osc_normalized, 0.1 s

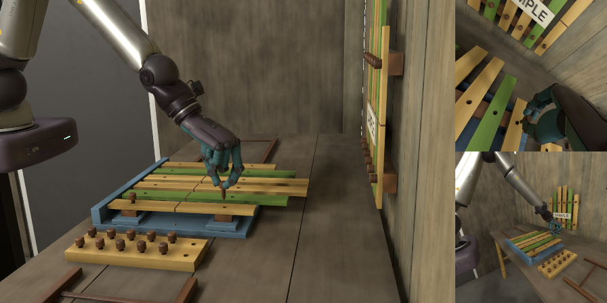R 621 -89 97, 0 0 -100, 99 -16 0, 8, tips 15 36 124, 23 58 126, 6 59 125, -10 42 56, -22 42 51. Base. Camera 837 -834 362, -25 93 -26, 97 25 -5

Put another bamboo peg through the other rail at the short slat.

[0.002, -0.001, -0.016, 0.000, 0.000, 0.000, 1.00, 0.000, 0.000, 0.000, 0.000, 0.000, 0.000, 0.000, 0.000, 0.000, 0.000, 0.000, 0.000, 0.000, 0.000, 0.000, 0.000, 0.000, 0.000]
